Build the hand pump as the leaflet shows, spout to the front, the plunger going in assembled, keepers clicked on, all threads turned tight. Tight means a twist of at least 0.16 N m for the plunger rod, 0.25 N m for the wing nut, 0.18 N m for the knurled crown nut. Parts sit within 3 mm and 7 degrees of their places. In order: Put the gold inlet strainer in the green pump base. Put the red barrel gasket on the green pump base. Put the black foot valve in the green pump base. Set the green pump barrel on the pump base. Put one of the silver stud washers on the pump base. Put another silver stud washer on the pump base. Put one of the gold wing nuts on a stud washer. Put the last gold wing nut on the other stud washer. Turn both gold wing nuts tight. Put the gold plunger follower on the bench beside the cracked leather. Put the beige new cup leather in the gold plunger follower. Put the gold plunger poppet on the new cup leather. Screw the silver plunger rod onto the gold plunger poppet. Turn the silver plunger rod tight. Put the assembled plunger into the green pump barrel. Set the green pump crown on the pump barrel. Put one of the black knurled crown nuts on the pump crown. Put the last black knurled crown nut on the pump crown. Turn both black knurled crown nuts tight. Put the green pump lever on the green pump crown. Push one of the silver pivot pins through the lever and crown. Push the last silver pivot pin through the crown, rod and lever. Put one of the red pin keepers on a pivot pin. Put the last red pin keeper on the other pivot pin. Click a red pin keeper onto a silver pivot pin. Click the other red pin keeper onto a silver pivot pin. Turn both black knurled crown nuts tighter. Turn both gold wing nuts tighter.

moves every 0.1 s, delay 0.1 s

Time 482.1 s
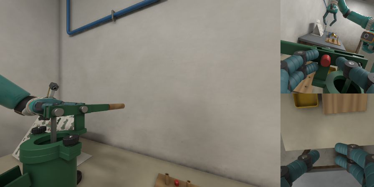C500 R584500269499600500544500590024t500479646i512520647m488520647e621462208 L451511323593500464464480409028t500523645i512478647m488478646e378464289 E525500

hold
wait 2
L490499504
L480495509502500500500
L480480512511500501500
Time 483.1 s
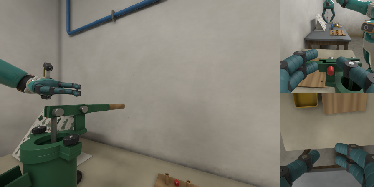C500 R584500269499600500544500590024t500479646i512520647m488520647e621462208 L447496329592515464462511408028t500523646i512478647m488478646e375459283 E525500

L537482504534508503500
L541490504534510504500
L544495503533511504500
L545497503532513504500e519491516
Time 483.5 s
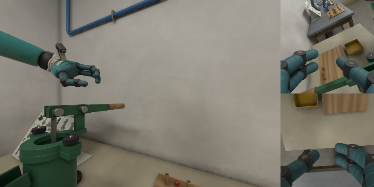C500 R584501269499600500544500590024t500479646i512520647m488520647e621462208 L463489330586539466449552431028t500523646i512478647m488478646e377456283 E525500

L546498503531515504500e523488521
L546498503530516505500e528487522
L545500504529518505500
L544503504528520505500
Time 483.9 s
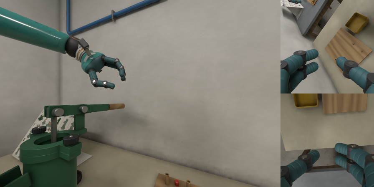C500 R584501269499600500544500590024t500479646i512520647m488520647e621462208 L484489331574560470433571476028t500523646i512478647m488478646e387451292 E525500

L542509505527520506500
L539517506526521506500
L536526507525524507500
L533535509523525508500
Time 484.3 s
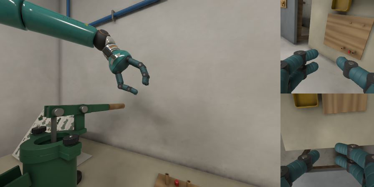C500 R584500269499600500544500590024t500479646i512520647m488520647e621462208 L502495333559577476428564528028t500523646i512478647m488478646e403447302 E525500

L531542510521525508500
L529549511520526508500e546508515
L526552511519527509500e547512513
L526553511517528510500e550519512
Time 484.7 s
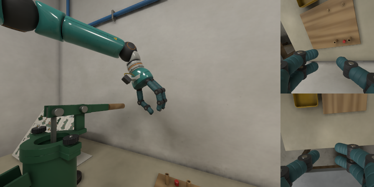C500 R584500269499600500544500590024t500479646i512520647m488520647e621462208 L516518338537592484445535576028t500523646i512478647m488478646e429451312 E525500

L526554511515528510500e552524509
L526554511514528510500e554527504
L526552511512529511500e557531499
L525555511510528512500
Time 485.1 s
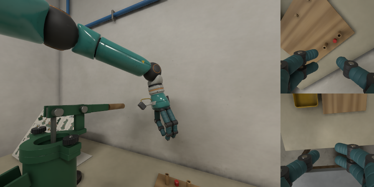C500 R584500269499600500544500590024t500479646i512520647m488520647e621462208 L526539343519598491476513596028t500523646i512478647m488478646e447460314 E525500

L523557510509526511500
L519552509507522509500
L513548506504515507500
L506538503502508504500
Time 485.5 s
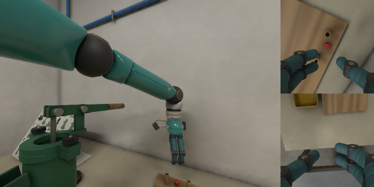C500 R584500269499600500544500590024t500479646i512520647m488520647e621462208 L535563347502600499512501599028t500523646i512478647m488478646e472479309 E525500

L501526501
L499513501
hold
hold
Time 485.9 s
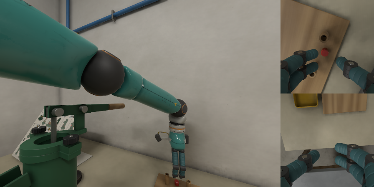C500 R584500269499600500544500590024t500479646i512520647m488520647e621462208 L536572347499600500516500599028t500523646i512478647m488478646e479490304 E525500

hold
L501506499
L501512498
L501517498
L500517499
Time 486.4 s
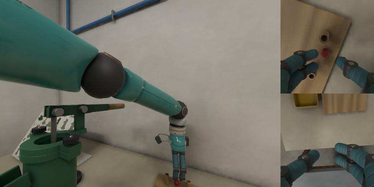C500 R584500269499600500544500590024t500479646i512520647m488520647e621462208 L536575347499600500516500599028t500523646i512478647m488478646e480492304 E525500

L500515500
L500512500
L500507500
hold
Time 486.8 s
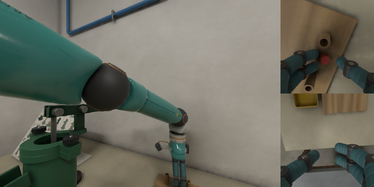C500 R584500269499600500544500590024t500479646i512520647m488520647e621462208 L536582346500600500516500599028t500523646i512478647m488478646e483498300 E525500

L500501500
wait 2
Lt500495500i500505500m500503501
Li500506500m500504501
Lt500494500m500505500
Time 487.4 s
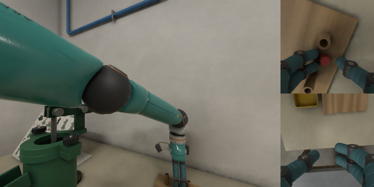C500 R584500269499600500544500590024t500479646i512520647m488520647e621462208 L536582347500600500516500599027t500523646i512478647m488478646e483498300 E525500

Lt500494500i500506500m500506500
Lt500494500i500506500m500506500
Lt500494500i500506500m500506500
Lt500494500i500506500m500506500
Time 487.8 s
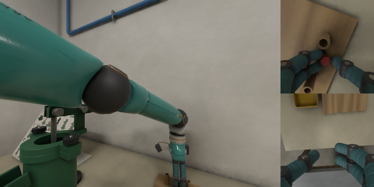C500 R584500269499600500544500590024t500479646i512520647m488520647e621462208 L536582347500600500516500599014t500516646i512485647m488484647e483498300 E525500

Lt500494500i500506500m500506500
Lt500499499i500501499m500506499
Lt500496498i500504498m500502499
Lt500492497i500507497m500504498
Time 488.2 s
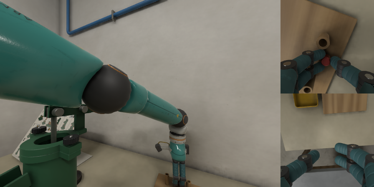C500 R584500269499600500544500590024t500479646i512520647m488520647e621462208 L536582347500600500516500599007t500513647i512489648m488489647e483498300 E525500

Lt500488495i500509496m500506497
Lt500487495i500510497m500508497
Li500510496
Lt500489495
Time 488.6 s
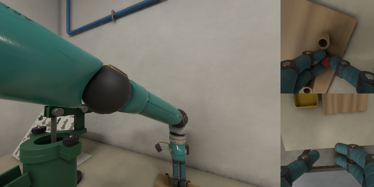C500 R584500269499600500544500590024t500479646i512520647m488520647e621462208 L536582347500600500516500599004t500511645i512490647m488490647e483498300 E525500

hold
hold
L500489500
L499477500500499500500
L496462500499494497500
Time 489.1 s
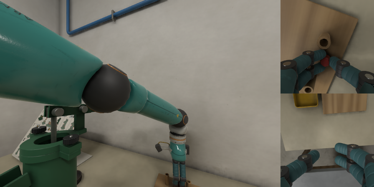C500 R584500269499600500544500590024t500479646i512520647m488520647e621462208 L536581346499600500516500599004t500511645i512490647m488490647e482497301 E525500

L491453497497489494500
L485445497495482490500
L480444495493477488500
L478444494491474487500e442457512
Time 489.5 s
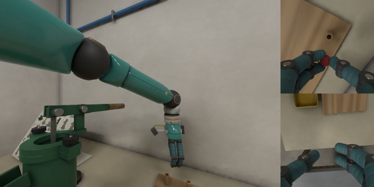C500 R584500269499600500544500590024t500479646i512520647m488520647e621462208 L532561346508600497499503600004t500511645i512490647m488490647e466478312 E525500

L477445494488472486500e442463506
L476445493486472486500
L476446494484472487500
L477445494482473488500
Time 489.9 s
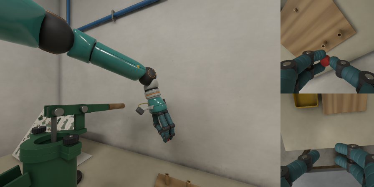C500 R584500269499600500544500590024t500479646i512520647m488520647e621462208 L523536343531594489462523589004t500511645i512490647m488490647e440461315 E525500

L476447494481474489500
L475448494480475489500
L474450493478476489500
L469457492476478490500
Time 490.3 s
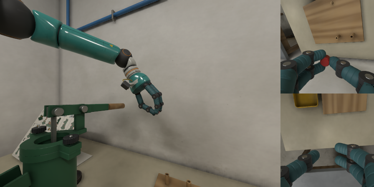C500 R584500269499600500544500590024t500479646i512520647m488520647e621462208 L512512340554582482438554557004t500511645i512490647m488490647e418454310 E525500

L463464491475479491500
L457474489474480491500
L453481487473481491500
L448489486472483492500
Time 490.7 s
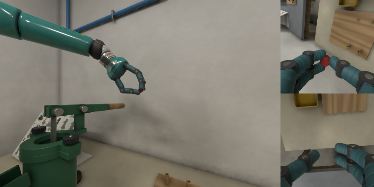C500 R584500269499600500544500590024t500479646i512520647m488520647e621462208 L497495336572564475436576510004t500511645i512490647m488490647e397453301 E525500

L444495485471485492500
L442499484470487492500
L442501484470489493500
L443502485470491493500
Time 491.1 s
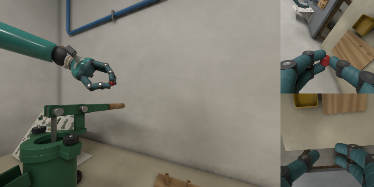C500 R584500269499600500544500590024t500479646i512520647m488520647e621462208 L469491329587539470451575455004t500511645i512490647m488490647e375457282 E525500

L443505484469492493500
L444511485468494494500
L447518485467496494500t500490496m500509496
L454530486468497494500
